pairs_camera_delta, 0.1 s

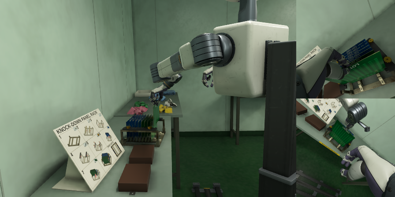R 408 -89 1426, 4 99 16, -100 3 9, 11, tips 15 34 124, 23 60 125, 6 60 125, -10 40 66, -22 39 59. L 54 36 1432, -9 98 17, 99 11 -12, 0, tips 15 -41 124, 23 -52 126, 7 -54 124, -10 -43 56, -22 -42 51. Base. Camera 1336, -5 -99 -16

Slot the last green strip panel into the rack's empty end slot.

R: position x=+0 y=+0 z=+0 grip=+1 thumb thumb_x=+0 thumb_y=+0 thumb_z=+0 index index_x=+0 index_y=+0 index_z=+0 middle middle_x=+0 middle_y=+1 middle_z=+0 ring ring_x=+0 ring_y=+0 ring_z=+0 little little_x=+0 little_y=+0 little_z=+0 | L: position x=+0 y=+4 z=+1 thumb thumb_x=+3 thumb_y=-20 thumb_z=-9 index index_x=-3 index_y=+10 index_z=-4 middle middle_x=-1 middle_y=+9 middle_z=-5 ring ring_x=+0 ring_y=+0 ring_z=+0 little little_x=+0 little_y=+0 little_z=+0
